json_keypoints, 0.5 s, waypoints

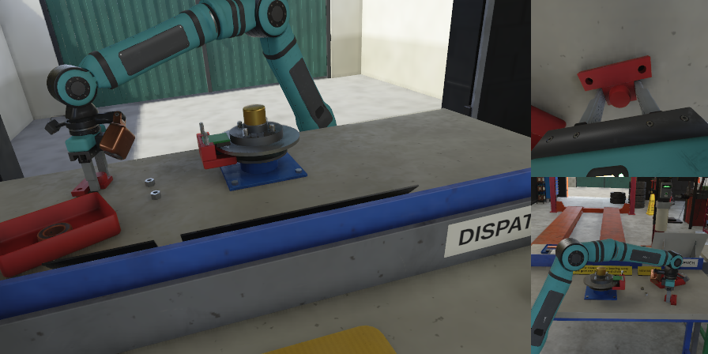R 236 -789 13, 0 0 -100, -89 45 0, 52. Camera 1168 -785 371, -82 38 -42, 45 89 -8
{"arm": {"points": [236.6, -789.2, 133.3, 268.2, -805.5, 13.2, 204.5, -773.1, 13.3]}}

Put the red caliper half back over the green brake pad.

{"arm": {"points": [254.7, -753.6, 213.3, 281.9, -767.6, 93.3, 227.1, -739.7, 93.3]}}
